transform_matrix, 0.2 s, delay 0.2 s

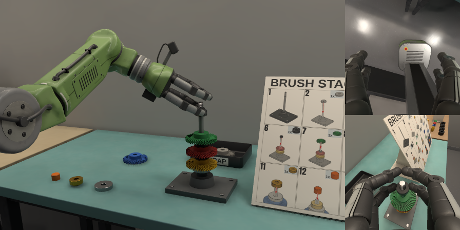R 506 -541 214, 7 -86 -50, -100 -8 0, 0, tips 18 -9 143, 18 6 142, -18 19 146, -18 -18 146. L 345 177 166, 0 0 -100, 0 -100 0, 126, tips 18 74 147, 18 -74 147, -18 -74 147, -18 74 147. Base. Camera -233 -551 360, 97 11 -23, 11 -99 -4
right matrix: 0.041 -0.997 0.067 0.506 -0.499 -0.079 -0.863 -0.541 0.865 0.002 -0.501 0.214; gripper: 0.000; thumb: 0.018 -0.009 0.143; index: 0.018 0.006 0.142; middle: -0.018 0.019 0.146; ring: -0.018 -0.018 0.146
left matrix: 1.000 0.000 0.004 0.345 0.000 -1.000 -0.001 0.177 0.004 0.001 -1.000 0.166; gripper: 0.126; thumb: 0.018 0.074 0.147; index: 0.018 -0.074 0.147; middle: -0.018 -0.074 0.147; ring: -0.018 0.074 0.147
base: 0.000 0.000 0.000

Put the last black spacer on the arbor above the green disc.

right matrix: 0.041 -0.997 0.068 0.506 -0.499 -0.080 -0.863 -0.541 0.866 0.001 -0.501 0.175; gripper: 0.011; thumb: 0.018 -0.017 0.145; index: 0.018 0.015 0.144; middle: -0.018 0.016 0.144; ring: -0.018 -0.015 0.144
left matrix: 1.000 0.000 0.003 0.345 0.000 -1.000 -0.001 0.177 0.003 0.001 -1.000 0.166
